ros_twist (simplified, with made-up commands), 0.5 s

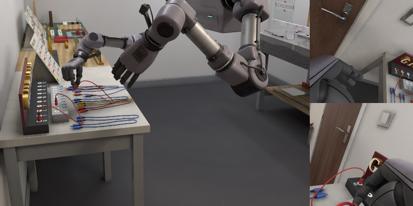R 515 -339 133, 13 40 -91, 83 46 31, 0, tips 12 35 125, 21 57 126, 5 44 68, -12 41 60, -27 39 54. L 497 250 368, -33 -83 -46, -84 3 55, 96, tips 15 12 123, 26 -105 124, 5 -106 125, -16 -106 122, -40 -102 103. Base. Camera 961 1306 648, -43 -84 -34, -89 46 0

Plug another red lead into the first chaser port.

right_twist: {linear: {x: 0.152, y: 0.041, z: -0.009}, angular: {x: 0.40, y: 0.75, z: -0.47}}
right_gripper: {position: 0.000}
right_thumb: {thumb_x: 0.000, thumb_y: 0.006, thumb_z: -0.002}
right_index: {index_x: 0.000, index_y: -0.004, index_z: -0.001}
right_middle: {middle_x: 0.000, middle_y: 0.000, middle_z: 0.000}
right_ring: {ring_x: 0.000, ring_y: 0.000, ring_z: -0.002}
right_little: {little_x: 0.000, little_y: 0.000, little_z: -0.003}
left_twist: {linear: {x: 0.000, y: 0.000, z: 0.000}, angular: {x: 0.00, y: 0.00, z: 0.00}}
left_gripper: {position: 0.096}
left_thumb: {thumb_x: 0.000, thumb_y: 0.000, thumb_z: 0.000}
left_index: {index_x: 0.000, index_y: 0.000, index_z: 0.000}
left_middle: {middle_x: 0.000, middle_y: 0.000, middle_z: 0.000}
left_ring: {ring_x: 0.000, ring_y: 0.000, ring_z: 0.000}
left_little: {little_x: 0.000, little_y: 0.000, little_z: 0.000}
cmd_vel: {linear: {x: 0.000, y: 0.000}, angular: {z: 0.000}}
